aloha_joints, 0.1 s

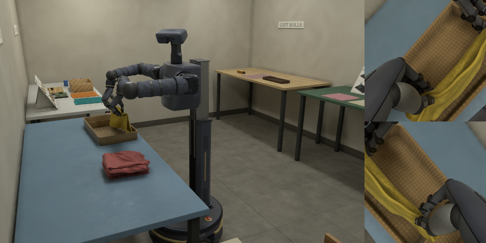R joints 82 87 -84 122 90 -70 15, 388 -344 165, -35 -1 -94, 87 36 -33, 3, tips 17 33 125, 22 50 126, 8 51 126, -13 47 121, -28 49 109. L joints 88 -4 -91 98 70 -83 91, 377 -173 163, -35 -3 -94, -91 25 33, 3, tips 14 -33 125, 22 -50 126, 1 -50 126, -13 -47 122, -27 -49 110. Torso joints 693. Base. Camera 836 1815 724, -39 -87 -30, -91 42 -1
[1.535, -0.071, -1.584, 1.706, 1.227, -1.450, 1.589, 0.03, 0.014, -0.033, 0.125, 0.022, -0.050, 0.126, 0.001, -0.050, 0.126, -0.013, -0.047, 0.122, -0.027, -0.049, 0.110, 1.425, 1.524, -1.467, 2.133, 1.577, -1.215, 0.270, 0.03, 0.017, 0.033, 0.125, 0.022, 0.050, 0.126, 0.008, 0.051, 0.126, -0.013, 0.047, 0.121, -0.028, 0.049, 0.109, 0.693, 0.000, 0.000, 0.000]

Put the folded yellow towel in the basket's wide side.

[1.510, -0.060, -1.598, 1.696, 1.221, -1.432, 1.574, 0.00, 0.021, -0.076, 0.103, 0.018, -0.026, 0.114, 0.005, -0.038, 0.120, -0.013, -0.048, 0.122, -0.027, -0.049, 0.110, 1.400, 1.499, -1.481, 2.116, 1.562, -1.198, 0.278, 0.00, 0.020, 0.075, 0.103, 0.018, 0.026, 0.114, 0.005, 0.038, 0.119, -0.013, 0.047, 0.122, -0.028, 0.049, 0.109, 0.693, 0.000, 0.000, 0.000]
